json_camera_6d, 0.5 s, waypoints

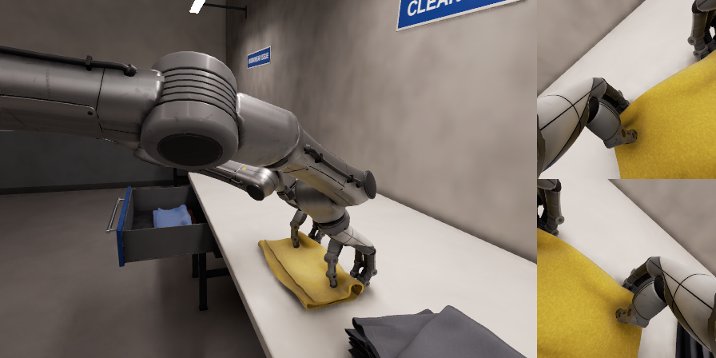R 168 224 720, -12 97 21, 93 3 36, 33, tips 14 24 134, 24 73 135, 6 73 135, -11 69 132. L 103 177 896, -12 97 21, -94 -4 -35, 32, tips 14 -24 134, 25 -71 135, 7 -73 135, -12 -69 132. Base. Camera 1227, 3 -97 -24
{"right": {"position": [0.168, 0.224, 0.720], "rotation": [-0.339, -0.241, 0.910, 0.934, 0.033, 0.356], "gripper": 0.033, "thumb": [0.014, 0.024, 0.134], "index": [0.024, 0.073, 0.135], "middle": [0.006, 0.073, 0.135], "ring": [-0.011, 0.069, 0.132]}, "left": {"position": [0.103, 0.177, 0.896], "rotation": [0.331, 0.239, -0.913, -0.936, -0.037, -0.349], "gripper": 0.032, "thumb": [0.014, -0.024, 0.134], "index": [0.025, -0.071, 0.135], "middle": [0.007, -0.073, 0.135], "ring": [-0.012, -0.069, 0.132]}, "base": [0.000, 0.000, 0.000]}

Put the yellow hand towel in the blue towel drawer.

{"right": {"position": [0.162, 0.230, 0.719], "rotation": [-0.337, -0.241, 0.910, 0.935, 0.031, 0.354], "gripper": 0.020, "thumb": [0.015, 0.029, 0.134], "index": [0.025, 0.065, 0.135], "middle": [0.006, 0.065, 0.135], "ring": [-0.011, 0.057, 0.131]}, "left": {"position": [0.098, 0.183, 0.895], "rotation": [0.333, 0.237, -0.913, -0.936, -0.033, -0.350], "gripper": 0.007, "thumb": [0.016, -0.031, 0.134], "index": [0.025, -0.061, 0.135], "middle": [0.007, -0.065, 0.135], "ring": [-0.012, -0.059, 0.132]}, "base": [0.000, 0.000, 0.000]}
